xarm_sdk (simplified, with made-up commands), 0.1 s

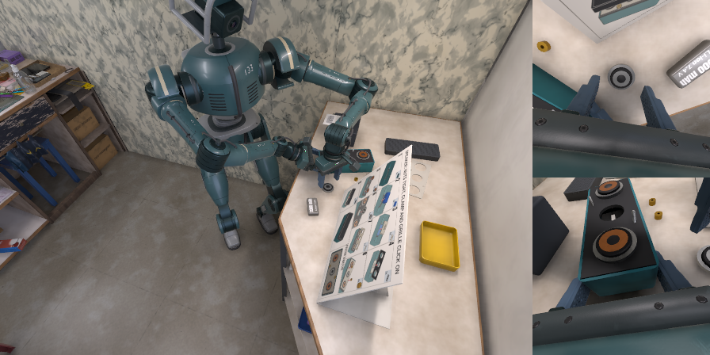R 330 267 17, 36 81 -46, 91 -41 0, 80. L 433 214 47, -1 -1 -100, 10 -100 1, 59. Base. Camera 987 -227 830, -63 23 -74, 40 91 -6
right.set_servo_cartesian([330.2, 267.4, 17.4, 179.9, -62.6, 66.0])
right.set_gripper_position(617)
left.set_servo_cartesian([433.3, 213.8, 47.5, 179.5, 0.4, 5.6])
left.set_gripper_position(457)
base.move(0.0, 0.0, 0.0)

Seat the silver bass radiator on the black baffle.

right.set_servo_cartesian([330.0, 267.7, 16.8, 179.8, -62.8, 66.2])
right.set_gripper_position(540)
left.set_servo_cartesian([433.3, 213.8, 46.5, 179.7, 0.3, 5.3])
base.move(0.1, -0.1, 0.0)
